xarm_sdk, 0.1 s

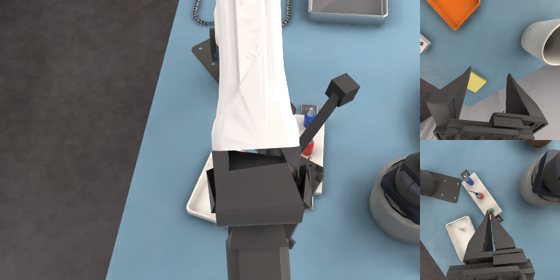R 95 -99 907, -45 -21 -87, -41 91 -1, 4. L 397 296 959, -3 2 -100, 0 100 2, 75. Camera 334 140 1470, -24 -50 -83, -85 52 -7
right.set_servo_cartesian([94.8, -98.7, 906.9, -179.7, -29.9, -156.1])
right.set_gripper_position(45)
left.set_servo_cartesian([397.3, 296.2, 959.0, 178.8, -1.8, -179.8])
left.set_gripper_position(850)

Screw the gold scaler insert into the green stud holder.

right.set_servo_cartesian([95.3, -100.7, 906.9, -180.0, -30.0, -176.7])
right.set_gripper_position(0)
left.set_servo_cartesian([397.4, 295.9, 958.9, 178.8, -1.8, -179.9])
